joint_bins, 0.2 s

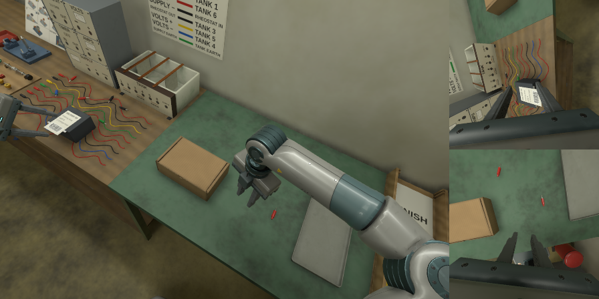R joints 114 31 -102 103 -70 87 -81, 576 -127 1047, 0 0 -100, -50 -87 0, 36. L joints 119 95 -104 111 87 -67 -80, 554 588 1046, 63 -8 -78, -77 10 -63, 64. Torso joints 651. Base. Camera 244 -118 1687, 59 14 -80, 36 -93 10

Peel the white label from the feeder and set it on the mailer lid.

127 128 128 128 127 127 128 72 141 138 114 110 135 139 100 128 130 128 128 128
